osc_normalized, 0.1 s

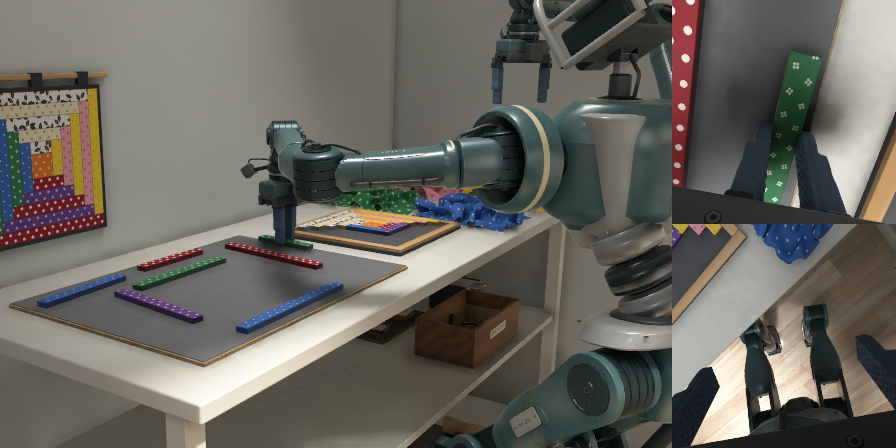R 350 -47 312, 0 0 -100, 0 -100 0, 110. L 467 449 29, 0 0 -100, 46 -89 0, 21. Base. Camera -986 1066 419, 87 -44 -22, -45 -89 1

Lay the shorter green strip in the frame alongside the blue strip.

[0.000, 0.000, 0.000, 0.000, 0.000, 0.000, -1.00, 0.017, -0.071, 0.079, 0.000, 0.000, 0.000, 0.71, 0.000, 0.000, 0.000]
